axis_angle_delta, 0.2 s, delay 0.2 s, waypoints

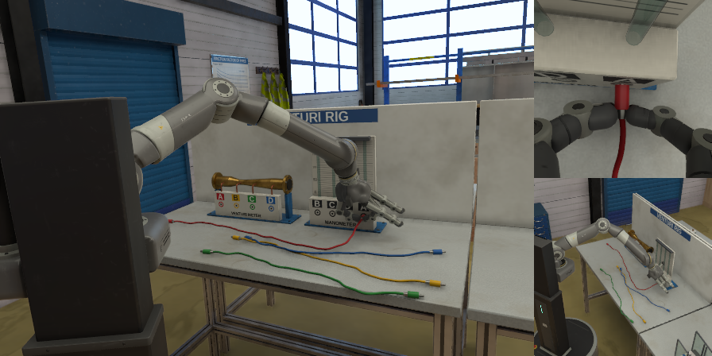R 462 -676 53, 35 -32 -88, -51 -86 11, 7, tips 0 -18 159, 30 123 159, 0 13 161, -30 124 157. Base. Camera -824 -316 479, 98 -4 -20, -5 -100 -6

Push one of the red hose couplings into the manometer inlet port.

position: 0.2 -0.1 0.0; rotation: 0.68 0.54 0.49 0.1; gripper: 0.0; thumb: 0.0 0.8 -0.6; index: 0.0 -0.4 0.4; middle: 0.0 -1.6 -1.1; ring: 0.0 -0.6 0.5
base: 0.0 0.0 0.0
